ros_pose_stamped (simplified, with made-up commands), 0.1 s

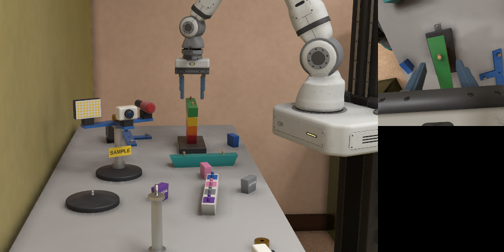R 339 -310 191, 0 0 -100, 87 -49 0, 54. Base. Camera 1187 1431 533, -42 -88 -22, -90 43 0
pose: {position: {x: 0.3389, y: -0.3104, z: 0.1907}, orientation: {x: 0.862, y: 0.507, z: 0.000, w: 0.001}}
gripper: {position: 0.0543}
base: {forward: 0.0000, left: 0.0000, turn_left: 0.000}

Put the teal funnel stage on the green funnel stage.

pose: {position: {x: 0.3541, y: -0.2678, z: 0.2004}, orientation: {x: 0.923, y: 0.385, z: 0.001, w: 0.000}}
base: {forward: -0.0002, left: 0.0000, turn_left: 0.000}
